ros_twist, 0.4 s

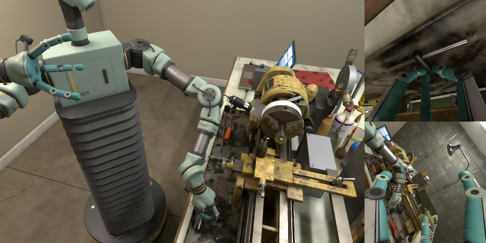R 347 -56 631, 25 97 -7, 88 -20 44, 142, tips 0 -82 147, 71 41 147, -71 41 147. L 601 258 17, 38 20 -90, -70 70 -14, 6, tips 0 24 145, 5 -1 147, -5 -1 146. Camera 997 -73 930, -69 35 -64, 46 89 -1

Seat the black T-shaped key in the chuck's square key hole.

right_twist: {linear: {x: 0.000, y: 0.000, z: 0.000}, angular: {x: 0.00, y: 0.00, z: 0.00}}
right_gripper: {position: 0.142}
right_thumb: {thumb_x: 0.000, thumb_y: 0.000, thumb_z: 0.000}
right_index: {index_x: 0.000, index_y: 0.000, index_z: 0.000}
right_middle: {middle_x: 0.000, middle_y: 0.000, middle_z: 0.000}
left_twist: {linear: {x: -0.001, y: -0.003, z: 0.028}, angular: {x: 0.00, y: 0.00, z: 0.00}}
left_gripper: {position: 0.040}
left_thumb: {thumb_x: 0.000, thumb_y: -0.008, thumb_z: -0.007}
left_index: {index_x: -0.007, index_y: 0.005, index_z: -0.014}
left_middle: {middle_x: 0.008, middle_y: 0.004, middle_z: -0.014}
